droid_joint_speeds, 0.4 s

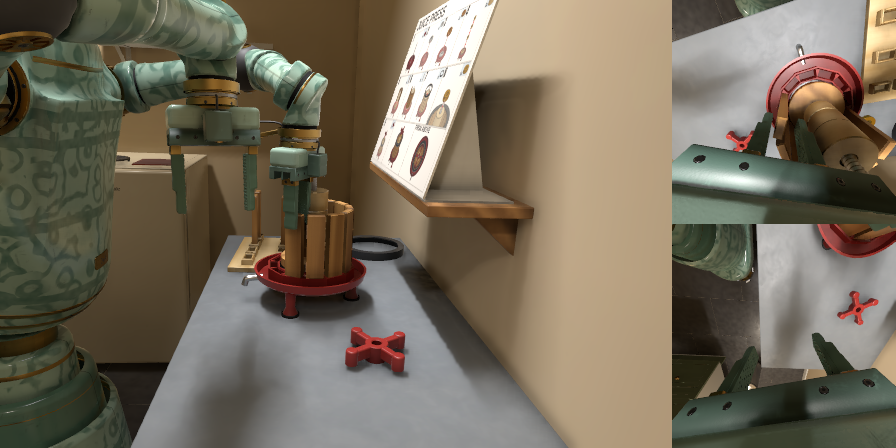R joints 124 53 -98 131 -117 116 -70, 394 -227 230, 4 -12 -99, 95 30 0, 76. L joints 115 -2 -105 76 136 -94 74, 503 -63 169, -1 -1 -100, 47 88 -1, 32. Torso joints 244. Base. Camera 485 -851 362, 10 96 -24, 99 -10 4

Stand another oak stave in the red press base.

[0.00, 0.00, 0.00, 0.00, 0.00, 0.00, 0.00, 0.31, 0.13, 0.04, 0.05, 0.07, 0.13, -0.09, 0.05, 0.71, 0.000, 0.000, 0.000, 0.000]
